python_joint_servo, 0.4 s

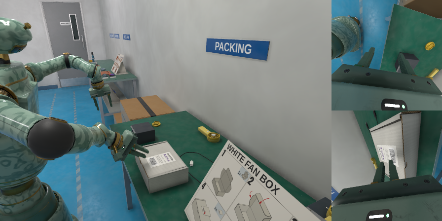R joints 100 59 -121 125 30 -73 31, 543 -265 126, 80 -2 -60, -60 0 -80, 13. L joints 113 52 -105 122 115 -94 8, 454 213 190, 13 0 -99, 99 -1 13, 66. Torso joints 270. Base. Camera 349 -971 605, 36 86 -37, 92 -40 -2
right.servo_j([1.744, 1.023, -2.115, 2.188, 0.532, -1.274, 0.548])
right.gripper.move(0.013)
left.servo_j([1.969, 0.904, -1.836, 2.131, 1.999, -1.638, 0.134])
left.gripper.move(0.066)
torso.move(0.270)
base.move(0.000, 0.000, 0.000)

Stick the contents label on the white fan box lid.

right.servo_j([1.991, 0.806, -2.141, 1.768, 1.545, -1.095, -0.153])
right.gripper.move(0.009)
